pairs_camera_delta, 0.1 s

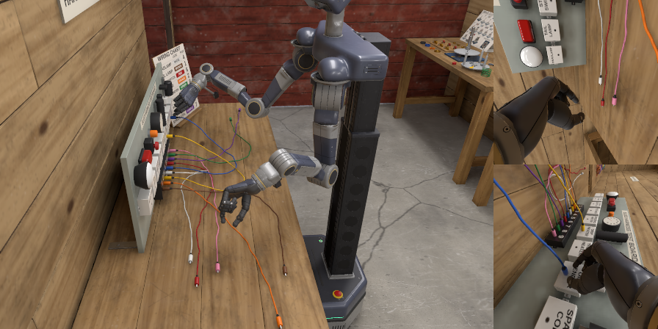R -324 -241 1810, -76 58 28, 7 51 -85, 11, tips 15 28 124, 15 65 125, 6 43 72, -10 40 66, -22 39 58. L -52 169 1187, -29 92 -27, 93 19 -32, 12, tips 15 -27 125, 15 -66 125, 6 -44 75, -10 -40 66, -21 -40 59. Base. Camera 1733, 0 -85 -52

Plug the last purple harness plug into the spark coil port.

R: position x=+2 y=-1 z=-1 rotation rx=+0.0 ry=+0.5 rz=+0.2 grip=+1 thumb thumb_x=+0 thumb_y=-1 thumb_z=+0 index index_x=+0 index_y=+1 index_z=+0 middle middle_x=+0 middle_y=+0 middle_z=+2 little little_x=+0 little_y=+0 little_z=+1 | L: grip=-1 thumb thumb_x=+0 thumb_y=+0 thumb_z=+0 index index_x=+0 index_y=+0 index_z=+0 middle middle_x=+0 middle_y=+0 middle_z=+0 ring ring_x=+0 ring_y=+0 ring_z=+0 little little_x=+0 little_y=+0 little_z=+0 | base forward=+0 left=+0 turn_left=+0.0
